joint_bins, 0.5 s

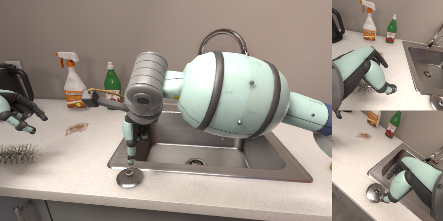R joints 101 8 -78 101 -113 88 -99, 488 129 994, -3 13 -99, 97 24 0, 29, tips 15 16 124, 15 77 125, 6 44 74, -10 40 66. L joints 142 89 -119 113 98 -58 60, 506 370 1047, 20 -64 -74, -95 -32 2, 36, tips 15 -11 124, 15 -82 125, 6 -43 74, -10 -40 66. Torso joints 260. Camera 139 10 1243, 92 10 -38, 11 -99 0

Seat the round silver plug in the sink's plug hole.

115 126 114 133 111 119 138 50 128 133 128 128 123 128 128 128 128 128 128 128 128 128 128 128 128 128 128 96 128 128 128 128 128 128 128 128 128 128 128 128 128
